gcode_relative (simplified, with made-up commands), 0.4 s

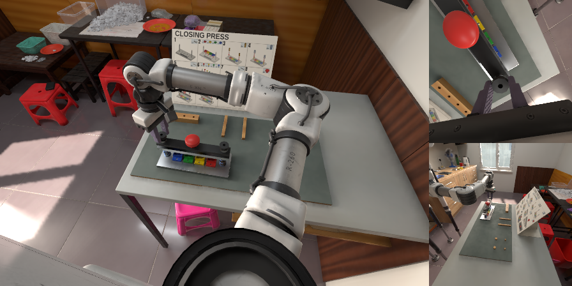R 596 303 932, 0 0 -100, -97 23 0, 29. Base. Camera 243 22 1414, 60 18 -78, 29 -96 0

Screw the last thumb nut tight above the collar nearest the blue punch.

G91 G1 X0.0 Y0.0 Z0.0 A0.0 B0.0 C-16.9 S19.3
